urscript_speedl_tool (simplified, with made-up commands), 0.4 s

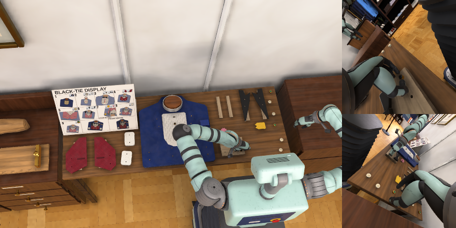R 749 1760 711, 0 100 0, -99 0 10, 17, tips 13 19 104, 13 60 105, 5 36 62. L 453 1883 617, 0 100 0, -99 0 -11, 11, tips 15 -23 90, 14 -56 92, 5 -36 62. Base. Camera 2761, 3 91 40, 100 -3 0

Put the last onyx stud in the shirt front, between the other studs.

right: speedl(in_tool([0.000, 0.000, 0.000, 0.00, 0.00, 0.00]), a=5)
right: rq_move(202)
right: set_thumb([0.000, 0.000, 0.000])
right: set_index([0.000, 0.000, 0.000])
right: set_middle([0.000, 0.000, 0.000])
left: speedl(in_tool([0.002, 0.000, 0.008, 0.00, 0.00, 0.00]), a=5)
left: rq_move(224)
left: set_thumb([0.000, -0.006, -0.002])
left: set_index([0.001, 0.006, 0.000])
left: set_middle([0.000, 0.000, 0.000])
set_base([0.000, 0.000, 0.000])
